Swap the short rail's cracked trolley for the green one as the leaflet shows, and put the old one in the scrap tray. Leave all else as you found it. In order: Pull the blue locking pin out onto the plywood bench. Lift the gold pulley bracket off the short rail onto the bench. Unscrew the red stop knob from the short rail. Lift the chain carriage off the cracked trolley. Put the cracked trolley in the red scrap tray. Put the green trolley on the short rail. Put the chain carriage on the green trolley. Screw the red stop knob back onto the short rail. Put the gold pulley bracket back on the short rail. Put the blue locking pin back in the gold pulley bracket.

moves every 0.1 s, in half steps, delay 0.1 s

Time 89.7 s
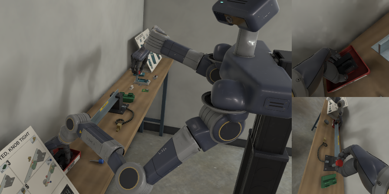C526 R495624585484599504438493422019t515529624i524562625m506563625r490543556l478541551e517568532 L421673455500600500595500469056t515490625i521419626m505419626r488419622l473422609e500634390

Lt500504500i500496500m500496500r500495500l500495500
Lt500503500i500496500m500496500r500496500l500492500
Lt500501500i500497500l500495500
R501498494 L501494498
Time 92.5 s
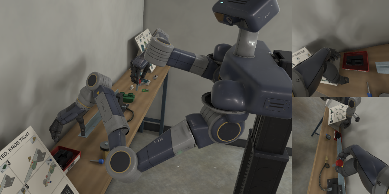C526 R497619541483599504438493422019t515529624i524562625m506563625r490543556l478541551e516567488 L436639451500600500597500524077t515499625i521407626m504407626r487406622l473407608e492623394

B500482500
B500477499
B500472499
B500467499
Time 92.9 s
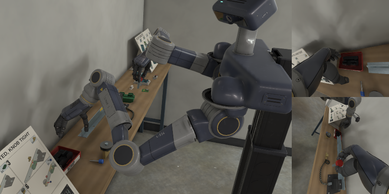C526 R499619549483599504438493422019t515529624i524562625m506563625r490543556l478541551e518567496 L438639460500600500597500524077t515499625i521407626m504407626r487406622l473407608e494623401

B500463500
B500459500
B500454499
B500450499
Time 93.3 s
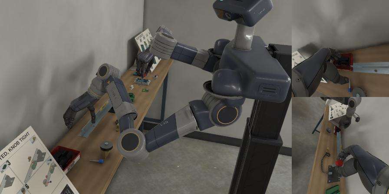C526 R504619568483599504438493422019t515529624i524562625m506563625r490543556l478541551e523567516 L443639479500600501597500524077t515499625i521407626m504407626r487406622l473407608e499623422

B500447499
B500443499
B500440499
B500437499
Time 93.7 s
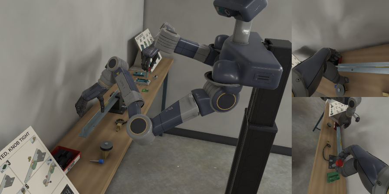C526 R510619593483599504437493422019t515529624i524562625m506563625r490543556l478541551e529567540 L449639503500600500597500524077t515499625i521407626m504407626r487406622l473407608e505623446

B500435499
B501432499
B500430499
B500429499
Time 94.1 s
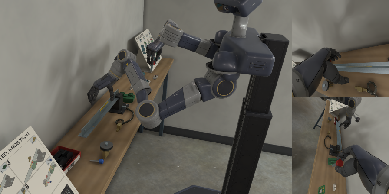C526 R517619622483599504437493423019t515529624i524562625m506563625r490543556l478541551e537567569 L456639532500600500597500524077t515499625i521407626m504407626r487406622l473407608e512623475

B500428499
L503498499 B500427498
B500427498
B500427499
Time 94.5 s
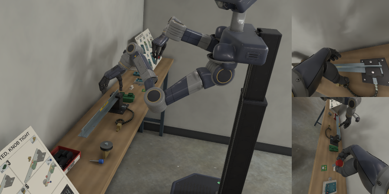C526 R525619649483599504437493423019t515529624i524562625m506563625r490543556l478541551e543567592 L463639560500600500597500523077t515499625i521407626m504407626r487406622l473407608e518623499

B500427499
B500428499
B500429499
B500430499
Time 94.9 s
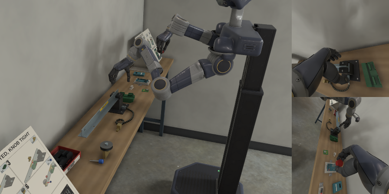C526 R533619680483599504437492423019t515529624i524562625m506563625r490543556l478541551e551567624 L471639592500600500597500523077t515499625i521407626m504407626r487406622l473407608e525623530

B500432499
B500435499
B500437499
B500440499
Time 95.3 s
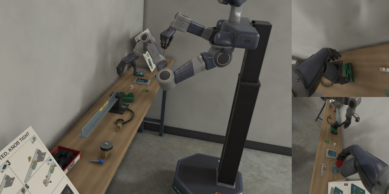C526 R541619709483599504436492423019t515529624i524562625m506563625r490543556l478541551e559567653 L479639621500600500597500523077t515499625i521407626m504407626r487406622l473407608e533623559

B500443499
B500446499
R502498496 B500450499
B500454499
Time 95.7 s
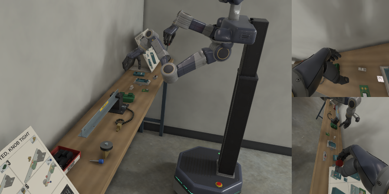C526 R548619733483599504436492423019t515529624i524562625m506563625r490543556l478541551e565567677 L485639645500600500597500522077t515499625i521407626m504407626r487406622l473407608e539623584

B500458499
B500462500
B500467500
B501472500
